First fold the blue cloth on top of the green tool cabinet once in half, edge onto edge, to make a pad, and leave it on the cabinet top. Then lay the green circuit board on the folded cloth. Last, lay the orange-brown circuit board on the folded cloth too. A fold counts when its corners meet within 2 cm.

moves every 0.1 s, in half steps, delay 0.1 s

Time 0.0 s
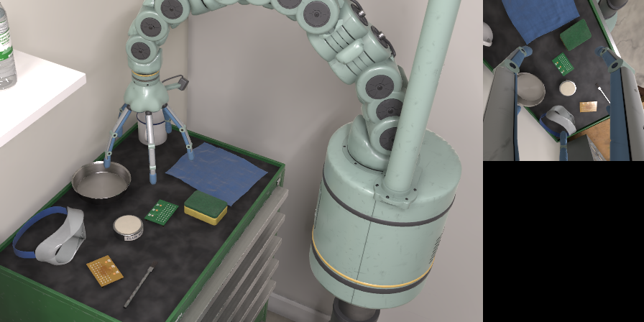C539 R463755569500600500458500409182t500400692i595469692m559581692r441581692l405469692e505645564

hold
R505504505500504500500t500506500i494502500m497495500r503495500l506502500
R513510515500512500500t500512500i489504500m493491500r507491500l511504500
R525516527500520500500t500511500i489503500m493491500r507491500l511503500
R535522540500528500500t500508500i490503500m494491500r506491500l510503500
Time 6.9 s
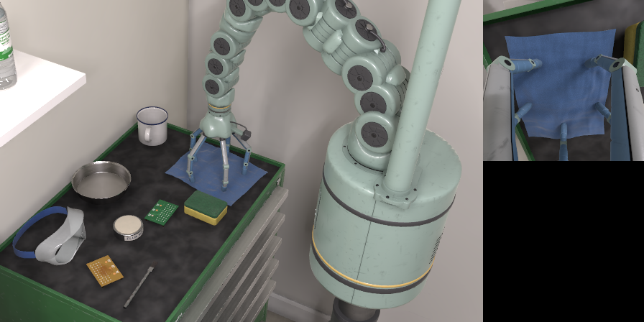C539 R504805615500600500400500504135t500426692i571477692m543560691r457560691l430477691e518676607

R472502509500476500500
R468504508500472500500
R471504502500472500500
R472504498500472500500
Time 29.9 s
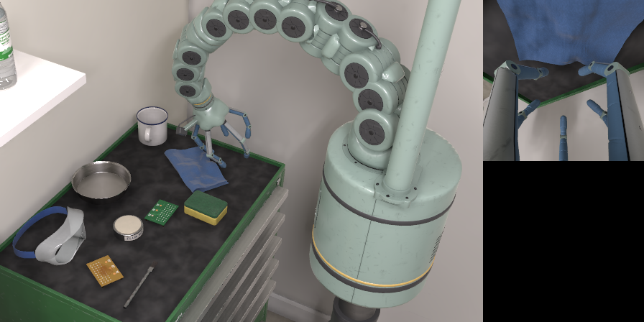C539 R514794628539589523533463587100t500444692i553483692m533545692r467545692l447483692e503678593

R505472497
hold
R502500500
hold
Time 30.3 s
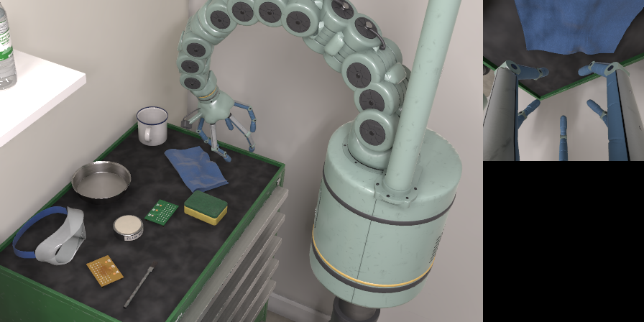C539 R516789628539589523533463587100t500444692i553483692m533545692r467545692l447483692e505673592

hold
hold
R492488490500498502500t500499500i501500500m501501500r499501500l499500500
R480478476497496504500
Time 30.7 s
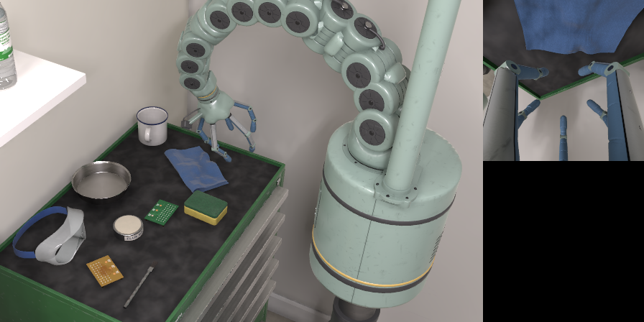C539 R516789628539589522533463587100t500444692i553483692m533545692r467545692l447483692e505674592

R463480452492494509500
R444492434487490512500l499500500
R434498423485488513500
R431498417485488515500i501500500
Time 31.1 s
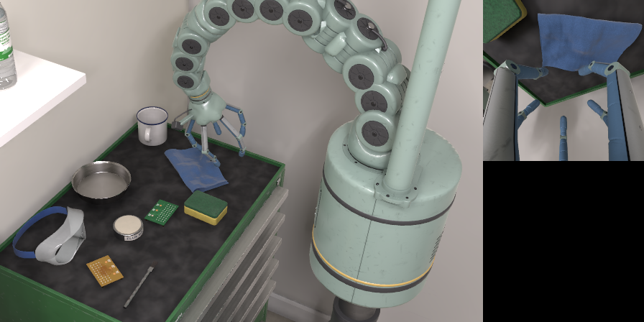C539 R508786618533592520531470590102t500443692i554483692m534546692r466546692l446483692e504668586

R431498417484486517500
R429500416484486517500
R429500416484486517500
R429500416486486518500
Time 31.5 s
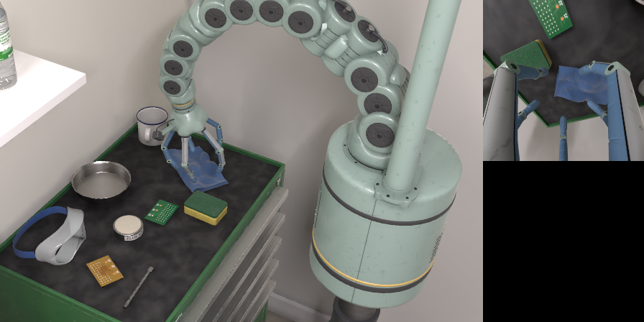C539 R491786597519598511523484596102t500443692i554482692m534546692r466546692l446482692e501665577

R431500417486486520500
R433504417486488520500
R442522431489490516500
R455542448491490513500
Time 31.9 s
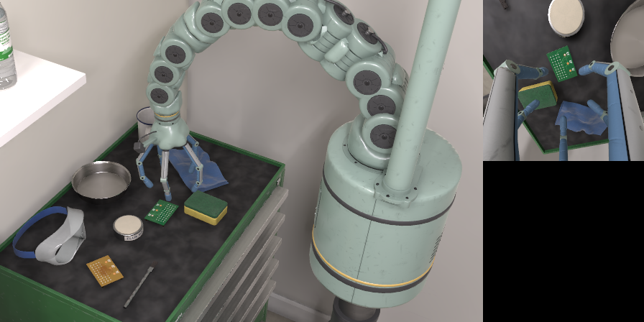C539 R475787579505600504515496599102t500443692i554482692m534546692r466546692l446482692e499664569

R474548468494494509500
R487540485
R495522495
R500508498
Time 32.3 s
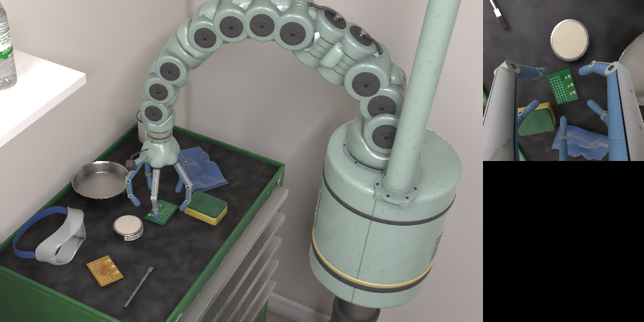C539 R470795573501600501511499599102t500443692i554482692m534546692r466546692l446482692e496671566

hold
hold
R504514501
R504526501498498502500
